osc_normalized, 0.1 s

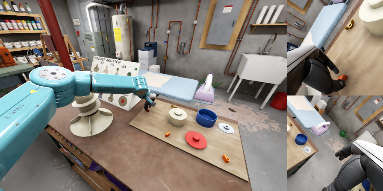R 398 -368 421, 0 0 -100, 100 0 0, 96, tips 15 -12 123, 21 106 124, 4 106 125. L 692 160 39, 6 17 -98, -95 30 0, 9, tips 15 -30 124, 15 -64 125, 7 -44 74. Base. Head 18 32. Camera 198 28 441, 81 26 -53, 31 -95 0

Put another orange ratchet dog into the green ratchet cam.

[0.000, 0.000, 0.000, 0.000, 0.000, 0.000, -1.00, 0.000, 0.000, 0.000, 0.000, 0.000, 0.000, 0.000, 0.000, 0.000, 0.005, 0.000, -0.010, 0.000, 0.000, 0.000, 0.80, 0.000, 0.000, 0.000, 0.000, 0.000, 0.000, 0.000, 0.000, 0.000, 0.000, 0.000, 0.000, 0.000, 0.000]
